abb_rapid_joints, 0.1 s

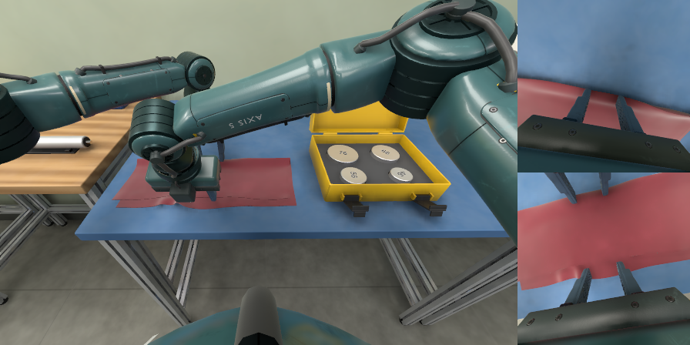R joints 110 -8 -105 91 -90 75 -83, 414 124 849, 34 1 -94, 2 -100 0, 46. L joints 97 23 -97 72 98 -88 49, 556 125 843, 0 0 -100, 1 -100 0, 46. Torso joints 249. Base. Head 0 42. Camera 113 0 1184, 74 0 -67, 0 -100 0
T_ROB_R: MoveAbsJ [110.2,-7.9,-104.8,90.5,-89.9,74.6,-82.9], vmax, fine, tool0;
T_ROB_R: g_MoveTo 46.3;
T_ROB_L: MoveAbsJ [97.2,23.4,-96.8,71.8,97.5,-88.5,48.6], vmax, fine, tool0;
T_ROB_L: g_MoveTo 46.3;
Set_torso [248.9];
Set_base [0.0,0.0,0.0];
Set_head [0.0,42.0];

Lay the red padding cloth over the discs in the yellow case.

T_ROB_R: MoveAbsJ [109.8,-8.0,-105.3,90.6,-90.4,74.2,-82.6], vmax, fine, tool0;
T_ROB_L: MoveAbsJ [96.7,23.4,-96.9,71.8,97.2,-88.1,48.6], vmax, fine, tool0;
Set_head [0.0,41.9];
